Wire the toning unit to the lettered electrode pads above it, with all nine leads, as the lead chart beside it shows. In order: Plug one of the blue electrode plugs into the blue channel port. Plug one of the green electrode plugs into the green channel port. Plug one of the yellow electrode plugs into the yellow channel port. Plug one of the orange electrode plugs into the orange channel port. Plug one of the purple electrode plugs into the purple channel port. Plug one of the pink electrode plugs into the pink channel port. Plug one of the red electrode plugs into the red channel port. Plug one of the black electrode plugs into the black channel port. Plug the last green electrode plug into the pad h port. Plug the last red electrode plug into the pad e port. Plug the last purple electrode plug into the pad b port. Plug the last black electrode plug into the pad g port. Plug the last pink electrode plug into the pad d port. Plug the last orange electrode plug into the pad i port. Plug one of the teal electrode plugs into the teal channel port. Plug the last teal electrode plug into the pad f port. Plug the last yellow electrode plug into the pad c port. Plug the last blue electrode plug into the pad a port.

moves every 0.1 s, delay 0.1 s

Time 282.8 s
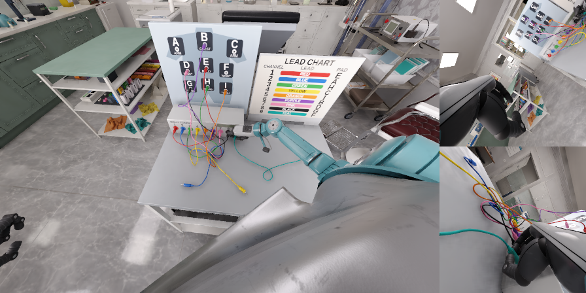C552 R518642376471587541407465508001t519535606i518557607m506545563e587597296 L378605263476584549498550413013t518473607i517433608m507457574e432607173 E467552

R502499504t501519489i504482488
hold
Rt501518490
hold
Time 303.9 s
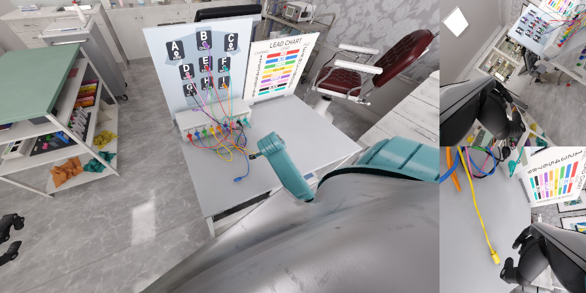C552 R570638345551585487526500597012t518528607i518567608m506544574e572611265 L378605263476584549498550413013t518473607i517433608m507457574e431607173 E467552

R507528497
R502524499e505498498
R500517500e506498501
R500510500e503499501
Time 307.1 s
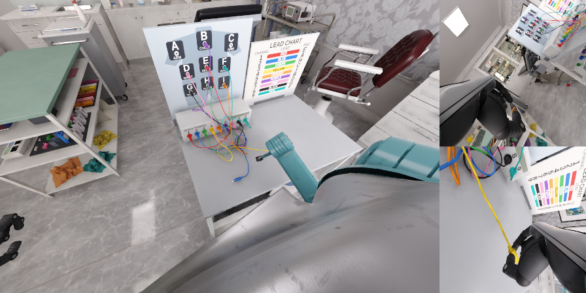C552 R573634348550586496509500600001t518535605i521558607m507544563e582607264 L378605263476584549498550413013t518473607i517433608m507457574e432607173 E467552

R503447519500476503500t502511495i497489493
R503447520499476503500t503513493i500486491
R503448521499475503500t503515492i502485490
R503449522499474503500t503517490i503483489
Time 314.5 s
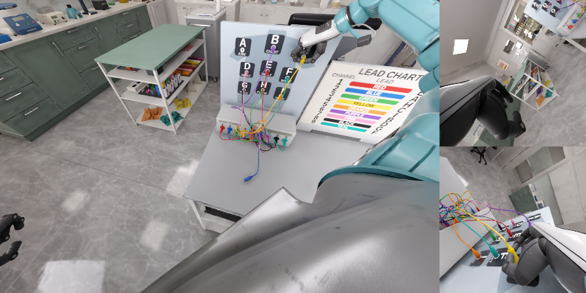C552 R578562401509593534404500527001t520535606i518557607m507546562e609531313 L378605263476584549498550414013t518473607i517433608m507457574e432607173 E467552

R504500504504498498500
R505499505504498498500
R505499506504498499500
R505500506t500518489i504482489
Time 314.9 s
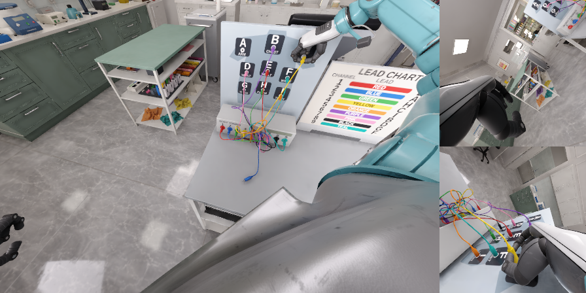C552 R578561401510592538403501525001t521536606i518558607m507546562e609533313 L378605263476584549498550414013t518473607i517433608m507457574e432607173 E467552

R505501506502500500500
hold
hold
R505501504
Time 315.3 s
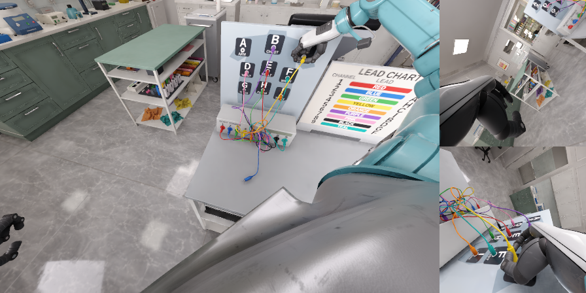C552 R578561402510591541403500523000t523536605i518558607m507546562e610534313 L378605263476584549498550414013t518473607i517433608m507457574e432607173 E467552

hold
R504501502499501500500
R503501498497502501500
R501502494496502502500
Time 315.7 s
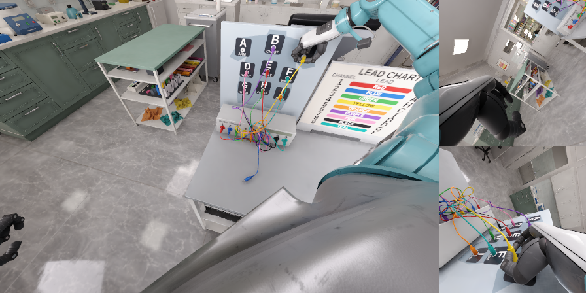C552 R579561401511591541403501524000t523536605i518558607m507546562e610535313 L378605263476584549498550414013t518473607i517433608m507457574e432607173 E467552

R498501491495502502500
R496500491496502501500
R498499495498501501500
hold
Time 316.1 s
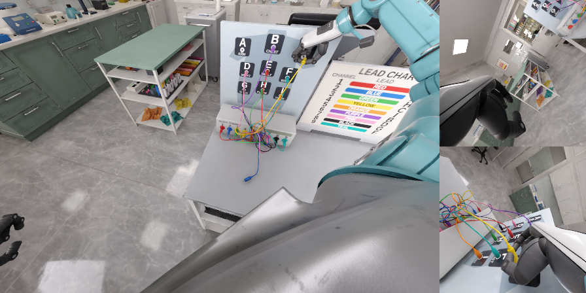C552 R578561398510593535404500527000t522536606i518558608m507546562e610538312 L378605263476584549498550413013t518473607i517433608m507457574e432607173 E467552

hold
hold
hold
hold
hold
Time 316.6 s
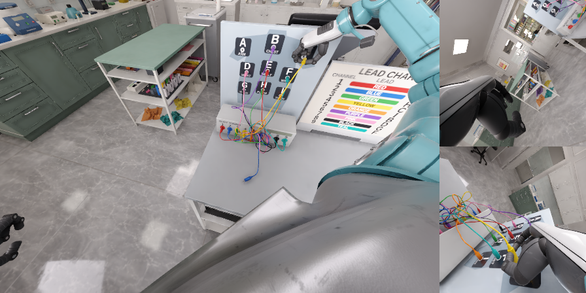C552 R578561397509593535404499527000t521536606i518558608m507546562e610538312 L378605263476584549498550413013t518473607i517433608m507457574e431607173 E467552

hold
R501497502
R503495504
R503496505
R502499505
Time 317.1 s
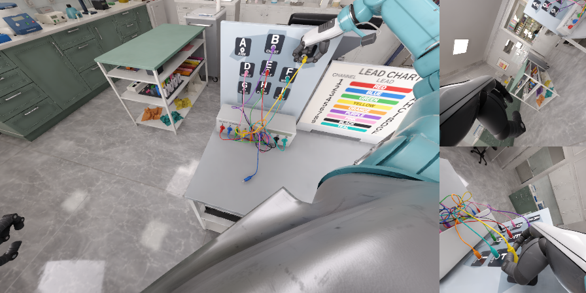C552 R579560399509593535404499527000t521536606i518558608m507546562e610535312 L378605263476584549498550413013t518473607i517433608m507457574e432607173 E467552

R501499505
R501500504
R500500503
R500501503
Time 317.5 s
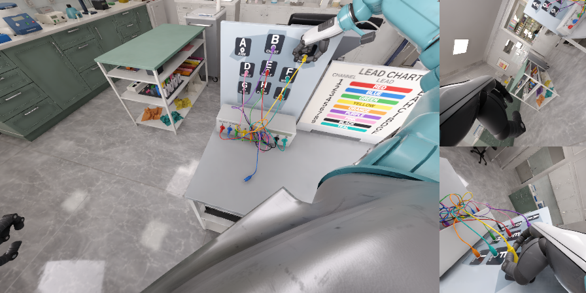C552 R579560400509593534404500527000t522536606i518558608m507546562e609530313 L378605263476584549498550413013t518473607i517433608m507457574e432607173 E467552

hold
R500502503
hold
R500502503
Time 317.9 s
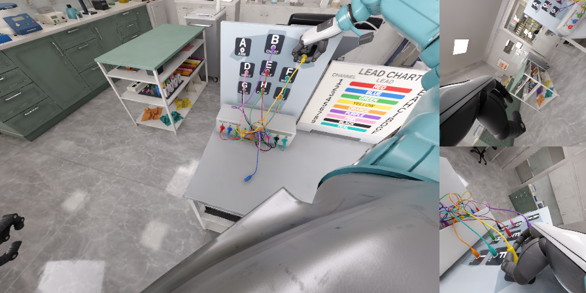C552 R578560401509593535404500527000t522536606i518558608m507546562e608529313 L378605263476584549498550414013t518473607i517433608m507457574e432607173 E467552

R502501503502499499500
R504501503505498498500
R505501504506497498500
R505501505506497499500
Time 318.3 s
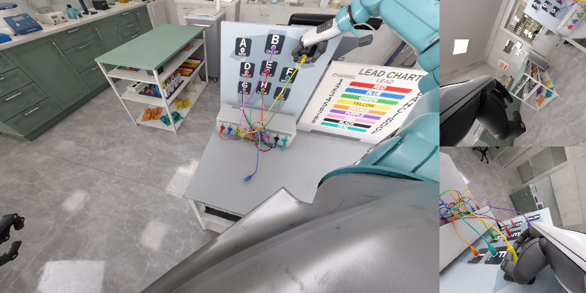C552 R579560401510592539403500525000t523537606i518558608m507546562e609531313 L378605263476584549498550414013t518473607i517433608m507457574e432607173 E467552

R505501505504499499500
hold
hold
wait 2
R503501501498501501500
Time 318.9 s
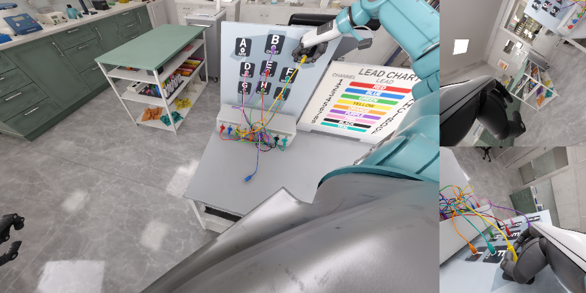C552 R579560402511590543403500523000t524537605i518558608m507546562e610536313 L378605263476584549498550414013t518473607i517433608m507457574e432607173 E467552

R501500497495503502500
R499500493494503502500
R498500491494502502500
R497499493496501501500
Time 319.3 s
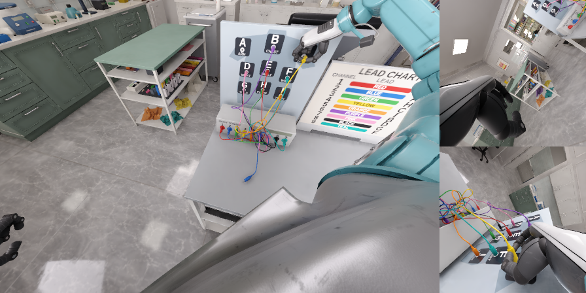C552 R578560399510592537403500526000t522537606i518558608m507546562e609536312 L378605263476584549498550413013t518473607i517433608m507457574e431607173 E467552

R499499497
Rt499516490i504483489
Rt498512493i503487492m500500499
R500500500499499501500t498508495i502490495
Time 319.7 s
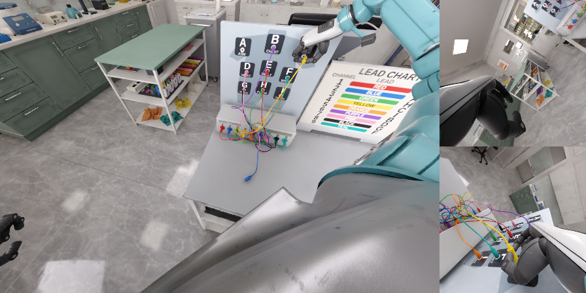C552 R578560398510593535404500527000t522536606i518558608m507546562e610536312 L378605263476584549498550413013t518473607i517433608m507457574e431607173 E467552

R500501500498494501500t498508496i502491496
R501502502496489501500
R502502503496487502500i502491495m500500501
R501501504497487502500
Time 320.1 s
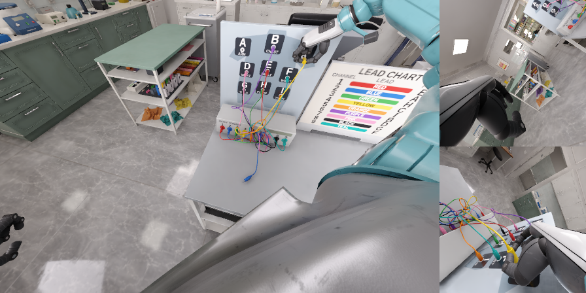C552 R578561398505595532401500516001t520535606i519558609m507546561e608528313 L378605263476584549498550413013t518473607i517433608m507457574e431607173 E467552

R500501502498492502500
hold
hold
hold
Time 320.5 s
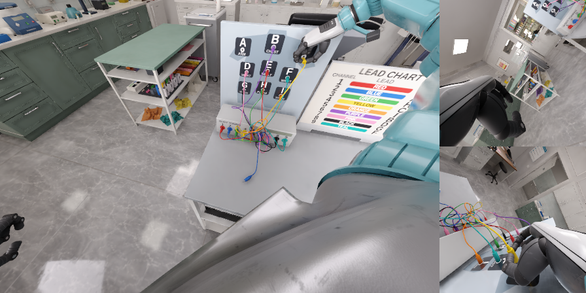C552 R578561399500595530400498506001t520535606i519558609m507546562e603522317 L378605263476584549498550413013t518473607i517433608m507457574e432607173 E467552

R500500500
Rt501509495
hold
hold
hold
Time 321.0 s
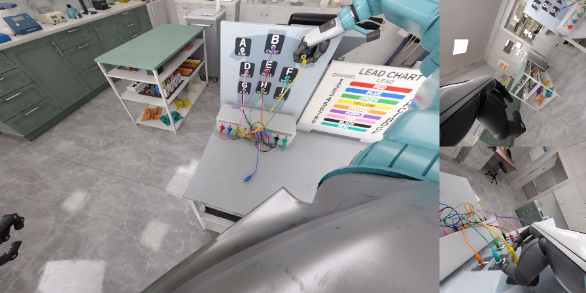C552 R578561399500596530400498507001t521535606i519558608m507546562e603522317 L378605263476584549498550413013t518473607i517433608m507457574e432607173 E467552

hold
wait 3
R502499500
R503498501
R503499502
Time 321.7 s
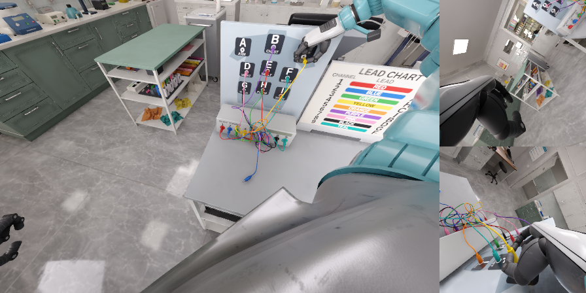C552 R579561399500596530400498507001t521535606i519558608m507546562e603522317 L378605263476584549498550413013t518473607i517433608m507457574e431607173 E467552

R501500504
R500500504
R499500503
R499501502t501509495
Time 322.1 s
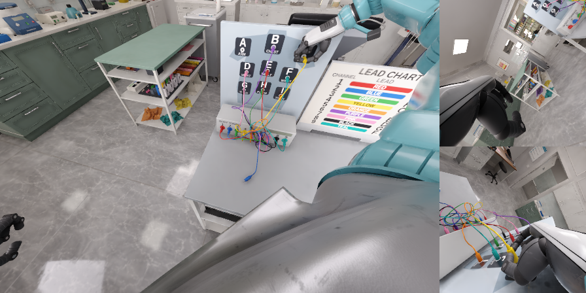C552 R579561400500596529400498507001t521535606i519558608m507546562e601521318 L378605263476584549498550413013t518473607i517433608m507457574e432607173 E467552

Ri501492495
R499501501t501509496
R500501501501500499500
R501501501504501498500t500511495i501490495
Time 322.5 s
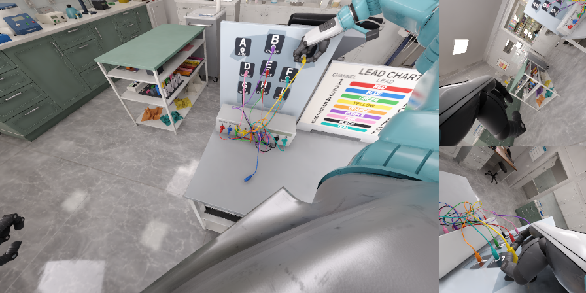C552 R579561401500595530400498507001t523535606i519558608m507546562e601521319 L378605263476584549498550413013t518473607i517433608m507457574e432607173 E467552

R502500502507503498500t500510495i501491495
R503499503510504498500t500511494i502489494
R502499504510504498500t500513493i502487493
R501499503507503499500t500515492i503486492
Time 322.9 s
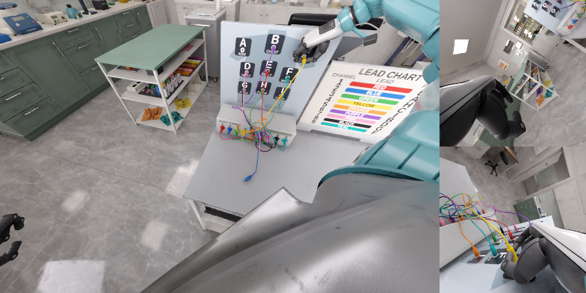C552 R579561402505591540401500510001t523536606i518558608m507546562e606525315 L378605263476584549498550414013t518473607i517433608m507457574e432607173 E467552

R501500502t501517490i504484490
Rt501518489i504482489
hold
hold
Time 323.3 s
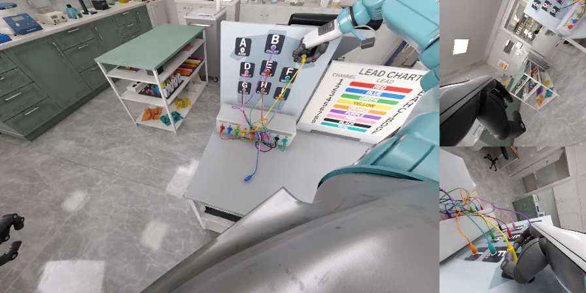C552 R579561402506590544401500512000t523537606i518558608m507546562e609530313 L378605263476584549498550413013t518473607i517433608m507457574e432607173 E467552

R504499504
R507499506501501500500
R507499508
R507500509
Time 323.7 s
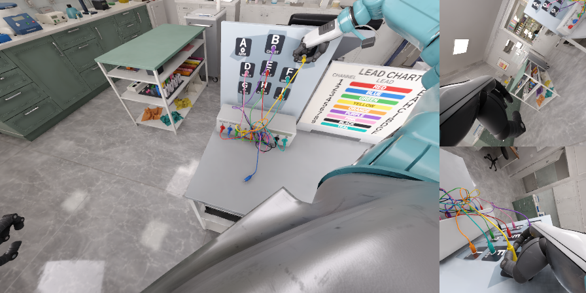C552 R580561403506589544401500512000t525537605i518559608m507546562e608528314 L379605263476584549498550414013t518473607i517433608m507457574e432607173 E467552

R508500510
R508501510t494516490i504481487
R507501509
hold
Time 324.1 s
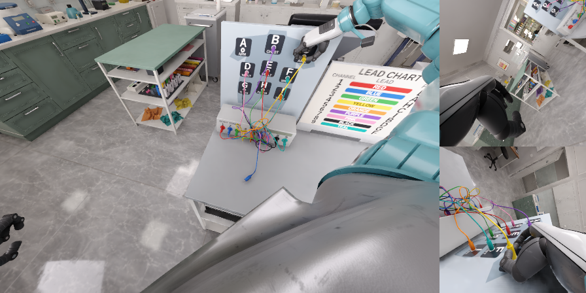C552 R581560405506589544401500512000t526539605i518560608m507546562e606525315 L378605263476584549498550414013t518473607i517433608m507457574e432607173 E467552

hold
hold
R502501501500501501500t497508495i501489494 L498498505493493499500
R500500498t500501500i500499500 L494497508486484497500
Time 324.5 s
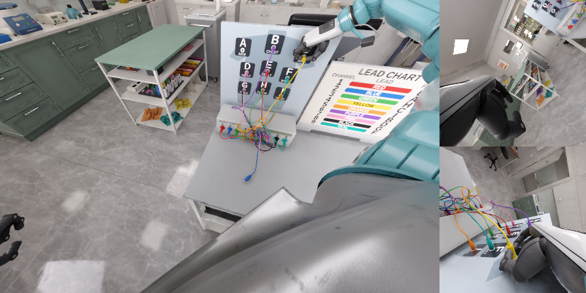C552 R581560406506589545401500512000t526539605i519560609m507546562e606525315 L378605263476584548499549413013t518473607i517433608m507457574e432607173 E467552

R500500499t501499500i501501500 L494496509483479496500
R500500499t501499500i501501500 L494497507482476494500e482504541
Rt500498501i500501500 L494499507482474492500e480501548
R500499499t500497500i499502499 L494501508482474491500e479497549
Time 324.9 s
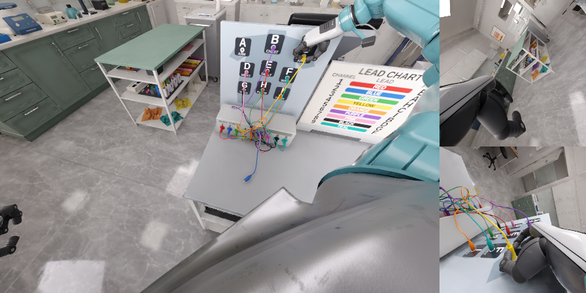C552 R580560404505589545401500513002t526537606i519562609m507546562e607527314 L375605265473595516531524408013t518473607i517433608m507457574e425608185 E467552

R500492496t497493501i499506499m500499504 L493504510483474491500
R498485491t494492501i499506498m500499506 L492509513485473492500
R493481482t494494501i500503499 L493519520487473498500
R486480474499501501500t495497500m500500506 L495529527489476505500
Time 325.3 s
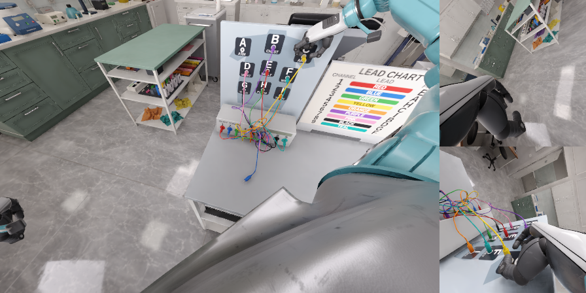C552 R580556401505589545401500513011t522529607i517568608m507545567e608528313 L373608269485598484566498425013t518473607i517433608m507457574e417606206 E467552

R477487471498504506500i500499500m500500505 L498532528493485514500
R472496469497508511500m500499505 L501532525496494522500
R468504467496511514500t499499500 L503532522498499521500
R463512464496511515500 L503531521500501512500e508503500
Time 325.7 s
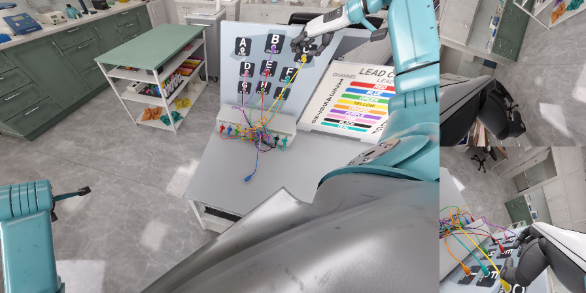C552 R569551389499591542403489521013t518528607i518567607m507544573e607550313 L371621279469590470580508440013t518473607i517433608m507457574e421606214 E467552

R458519464497510515500 L502525517e500499502
R456524466498510515500 L500513509
R456527468498509515500e487547475 L500504502
R457529469499508515500e487544470 L500501499500501500500
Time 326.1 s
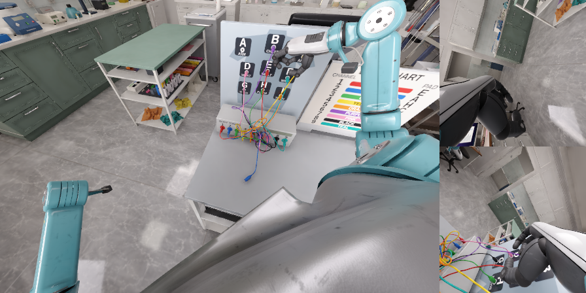C552 R551560374485590541412469537013t518527607i518567607m507543574e601574308 L372629285462588470579513440013t518473607i517433608m507457574e423607215 E467552

R458531470500508516500
R459531473501508516500
R463528476502508515500
R470523480502506512500
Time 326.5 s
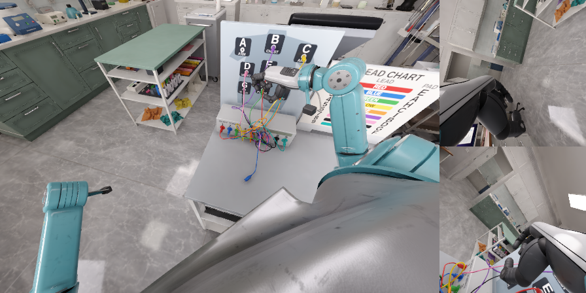C552 R532573361470585544427450547013t518527607i518567607m507543574e593594293 L372629285462588470578513439013t518473607i517433608m507457574e422607215 E467552

R479516487502504508500
R490508494
hold
hold
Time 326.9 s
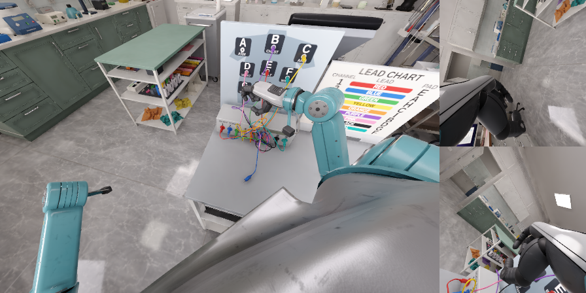C552 R524578357465580548435442549013t518527607i518567607m507543574e584604281 L372629285462588470578513439013t518473607i517433608m507457574e422607215 E467552

hold
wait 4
B499498498
B493492492
L500499500 B483482483
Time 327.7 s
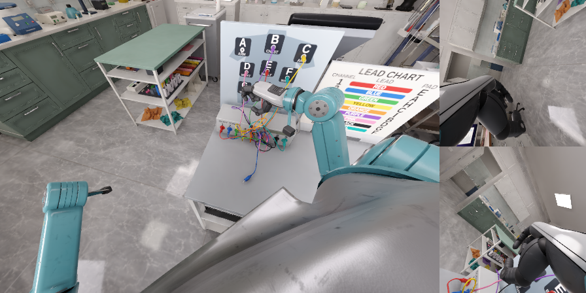C552 R525578357465581548435442549013t518527607i518567607m507543574e585604281 L372629285462588470578513439013t518473607i517433608m507457574e423607215 E467552

B474473475
B467465468
B462460464
B459457461
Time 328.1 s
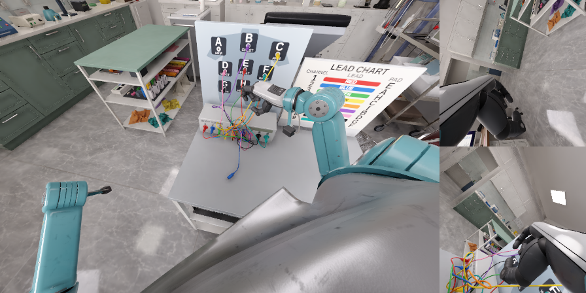C552 R525578357465581548435442549013t518527607i518567607m507543574e585604281 L372629285462588470578513439013t518473607i517433608m507457574e422607215 E467552

B459458460
B461460462
B466464467
B472471473
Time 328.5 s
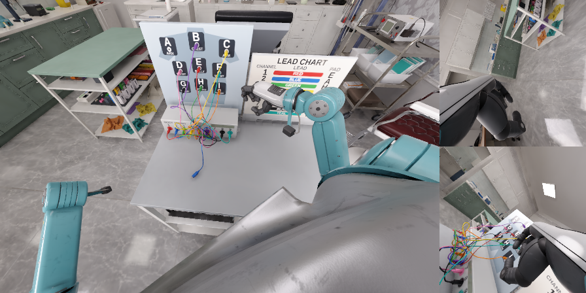C552 R524578357465580548435442549013t518527607i518567607m507543574e584604281 L371629285462588470578513439013t518473607i517433608m507457574e422607215 E467552

B480479480
B489489489
B496495495
B496490493
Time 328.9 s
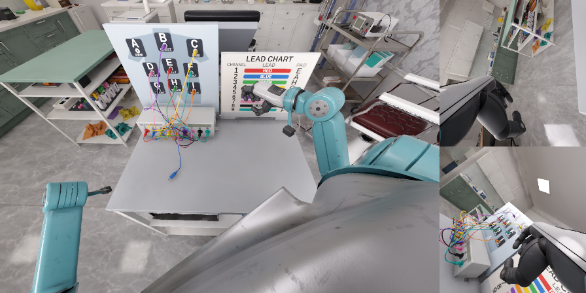C552 R524578357464580548435442549013t518527607i518567607m507543574e584604281 L371629285462587470578513439013t518473607i517433608m507457574e421607215 E467552

B489479484
B482467475
B476457468
B473451464
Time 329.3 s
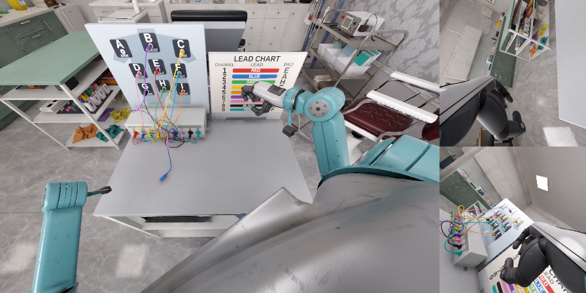C552 R525578357465581548435443549013t518527607i518567607m507543574e585604281 L372629285462588470578513439013t518473607i517433608m507457574e423607215 E467552

B471448462
B471448461
B472452463
B476458468
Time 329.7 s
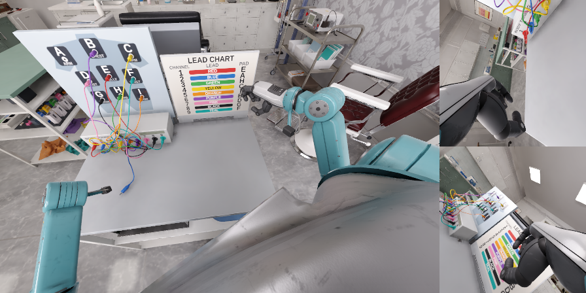C552 R525578357465581548435442549013t518527607i518567607m507543574e584604281 L371629285462588470578513439013t518473607i517433608m507457574e422607215 E467552

R498500499 B481466474
B487477482
B494489491
hold
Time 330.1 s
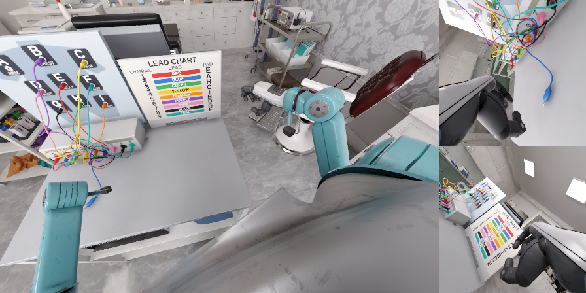C552 R524579357464580547435442549013t518527607i518567607m507543574e584604280 L371629285462587470578513439013t518473607i517433608m507457574e421607215 E467552

hold
hold
hold
hold
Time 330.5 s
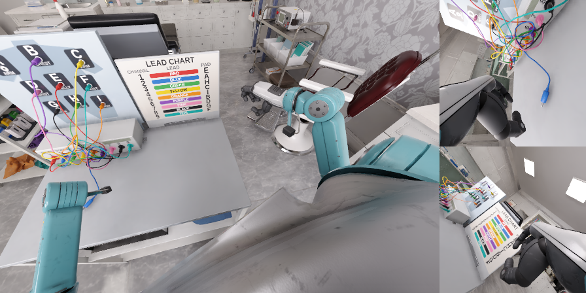C552 R525578357465581548435442549013t518527607i518567607m507543574e585604281 L372629285462588470578513439013t518473607i517433608m507457574e423607215 E467552

hold
hold
E510500
E535500
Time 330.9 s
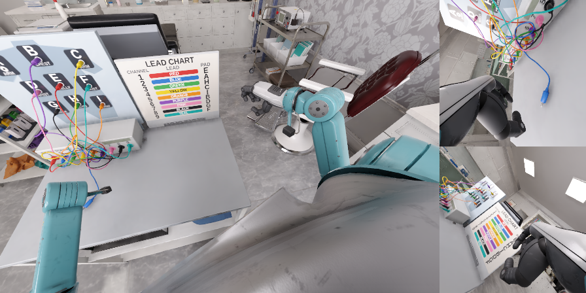C552 R525578357465581548435442549013t518527607i518567607m507543574e585604281 L371629285462588470578513439013t518473607i517433608m507457574e422607215 E467552

E568500
E597500
E614500
E614500
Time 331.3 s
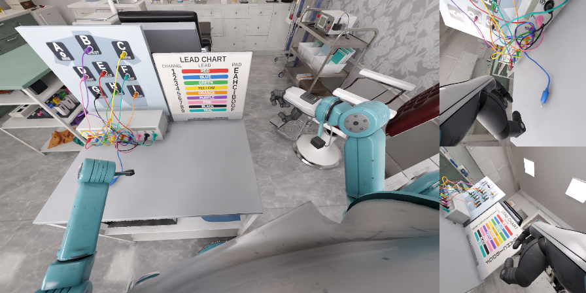C552 R554578347477581555448442563013t518527607i518567607m507543574e594604259 L388629314456588480561513422013t518473607i517433608m507457574e421607234 E481552

E597500
E565500
hold
hold
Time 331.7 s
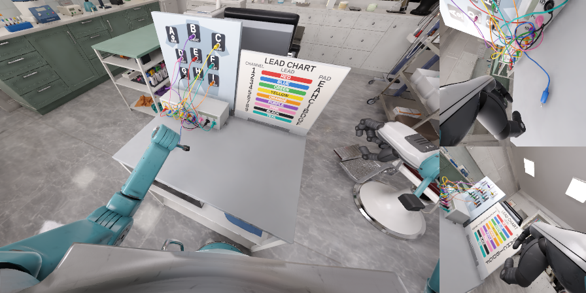C552 R598578313503581559480442579013t518527607i518567607m507543574e596604216 L434629354452588501522513403013t518473607i517433608m507457574e429607268 E506552

hold
hold
hold
hold
L508506510495490501500e514490523
